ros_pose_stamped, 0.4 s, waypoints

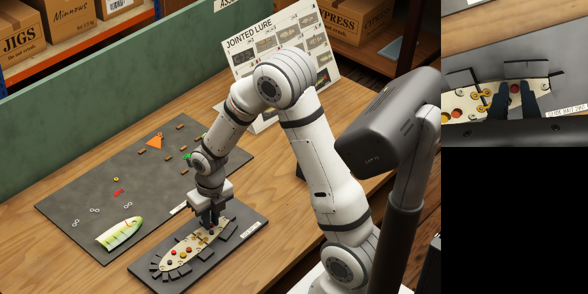R 462 15 44, -1 0 -100, -19 -98 1, 16. Base. Camera -351 843 1312, 52 -55 -66, -73 -69 0
pose: {position: {x: 0.4617, y: 0.0146, z: 0.0436}, orientation: {x: 0.996, y: -0.095, z: -0.003, w: 0.002}}
gripper: {position: 0.0156}
base: {forward: 0.0000, left: 0.0000, turn_left: 0.000}

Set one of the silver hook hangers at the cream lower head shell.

pose: {position: {x: 0.4640, y: 0.0160, z: 0.0550}, orientation: {x: 0.996, y: -0.090, z: -0.003, w: 0.002}}
gripper: {position: 0.0255}
